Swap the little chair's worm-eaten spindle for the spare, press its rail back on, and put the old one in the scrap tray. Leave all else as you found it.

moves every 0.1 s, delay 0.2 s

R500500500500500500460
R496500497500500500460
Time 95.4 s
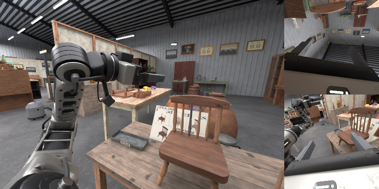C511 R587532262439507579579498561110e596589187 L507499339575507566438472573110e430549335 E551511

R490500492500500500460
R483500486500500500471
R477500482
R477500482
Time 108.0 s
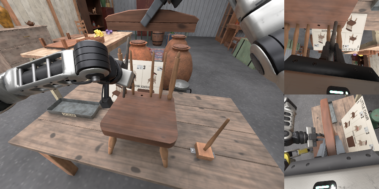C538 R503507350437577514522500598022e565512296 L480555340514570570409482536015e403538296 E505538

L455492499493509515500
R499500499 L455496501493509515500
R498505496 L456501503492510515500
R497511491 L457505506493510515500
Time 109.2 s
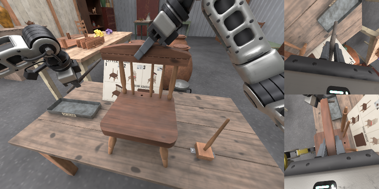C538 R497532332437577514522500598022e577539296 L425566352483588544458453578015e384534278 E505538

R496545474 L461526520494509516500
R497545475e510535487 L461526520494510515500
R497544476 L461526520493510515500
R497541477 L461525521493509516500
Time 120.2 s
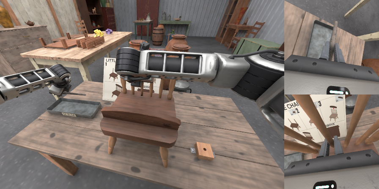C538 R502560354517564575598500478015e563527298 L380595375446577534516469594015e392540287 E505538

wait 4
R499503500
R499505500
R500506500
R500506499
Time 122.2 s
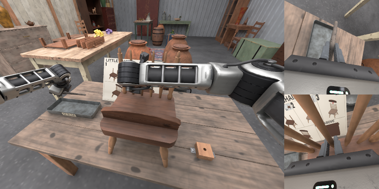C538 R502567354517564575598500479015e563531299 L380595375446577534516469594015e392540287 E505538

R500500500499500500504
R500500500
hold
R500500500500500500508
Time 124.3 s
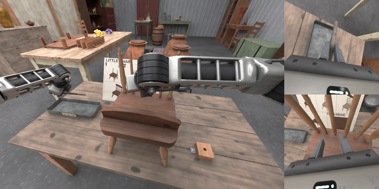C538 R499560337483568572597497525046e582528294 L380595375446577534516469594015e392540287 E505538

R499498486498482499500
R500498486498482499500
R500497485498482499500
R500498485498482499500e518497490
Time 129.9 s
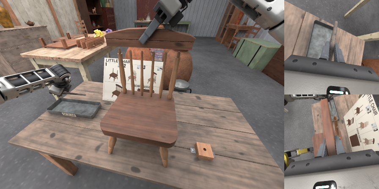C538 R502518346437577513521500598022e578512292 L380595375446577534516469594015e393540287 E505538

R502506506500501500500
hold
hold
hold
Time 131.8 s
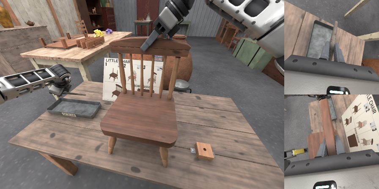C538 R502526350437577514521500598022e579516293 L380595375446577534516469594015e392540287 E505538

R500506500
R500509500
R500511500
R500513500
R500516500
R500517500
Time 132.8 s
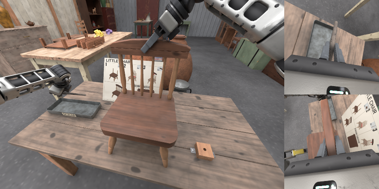C538 R502526350436576514521500598022e580517293 L380595375446577534516469594015e392540287 E505538

hold
hold
R500499499500500499500
R500497499
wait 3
R500498499 L500507500
R500500499500500499526 L499516500
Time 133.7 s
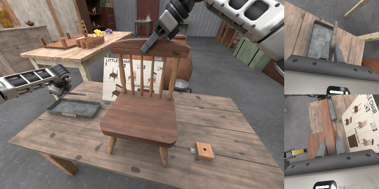C538 R502527350436576514521500598022e580517293 L380595375446577534516469594015e392540287 E505538

L499527500
L498534500
R501501501 L499536500
R501499500 L499533500
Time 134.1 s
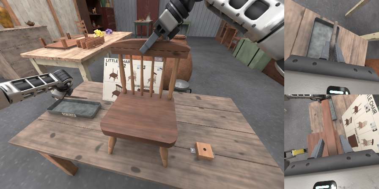C538 R502526350437576514521499598048e580517293 L380605375446577534515470594015e394544288 E505538

R502494499 L499529500
R505488499 L500526500
R510479498 L500521499
R514472495 L500516500
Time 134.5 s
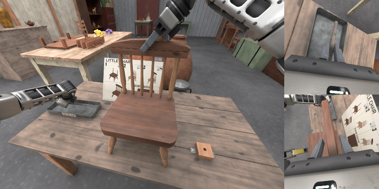C538 R503524349437576514521500598048e579515293 L380618375446577534516469594015e398550290 E505538

R520470488 L500509500
R526473480
R531480472
R531487468
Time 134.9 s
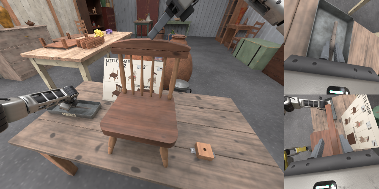C538 R512512344437576514521499598048e584510290 L380623375446577534516469594015e399552290 E505538

R527492471
R522494475
R516496482
R511497488
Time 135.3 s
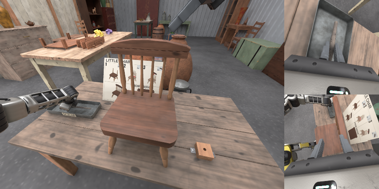C538 R523508332437576515522499598048e596511283 L380623375446577534516469594015e399552290 E505538

R505499494
hold
hold
hold
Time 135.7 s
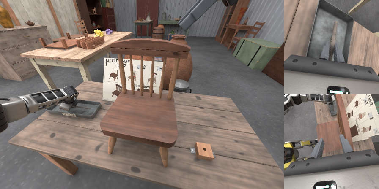C538 R526507329437576514521499598048e599511281 L380623375446577534516469594015e399552290 E505538

hold
L500500500500500500518
hold
hold
hold
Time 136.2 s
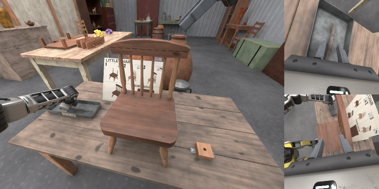C538 R526507329437576514521500598048e599511281 L380623375446577534516469594033e399552290 E505538

L500499500
L500493500
L500486500
L500475500
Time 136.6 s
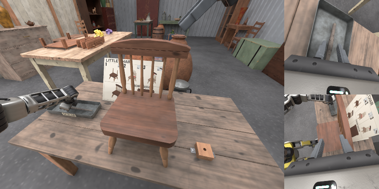C538 R526507329437576514521500598048e599511281 L380622375446577534516469594033e399552290 E505538

L499466500
L500458500
L500455500
L500457500
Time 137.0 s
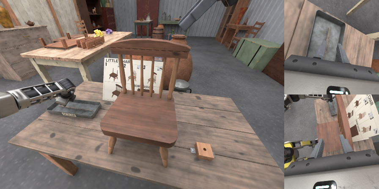C538 R526507329437576514521500598048e599511281 L380608375446577534516469594033e395546288 E505538

L500464500
L500474500
L500483500
L500491500
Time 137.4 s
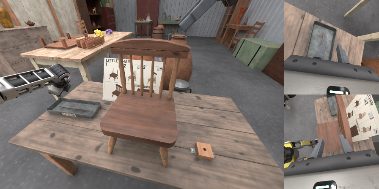C538 R526507329437576514521500598048e599511281 L380592375446577534516469594033e392540287 E505538

hold
hold
hold
hold
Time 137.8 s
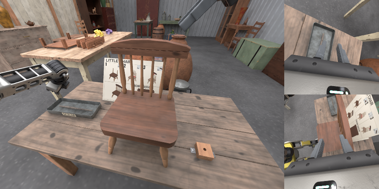C538 R526507329437576514521500598048e599511281 L380590375446577534516469594033e392539286 E505538

hold
hold
hold
hold
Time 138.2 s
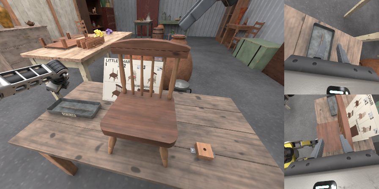C538 R526507329437576514521500598048e599511281 L380590375446577534516469594033e392539286 E505538

hold
hold
hold
hold
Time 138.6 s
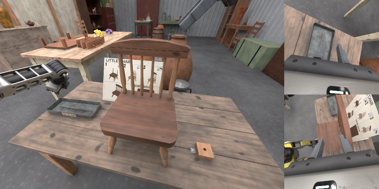C538 R526507329437576514521500598048e599511281 L380590375446577534516469594033e392539286 E505538

done
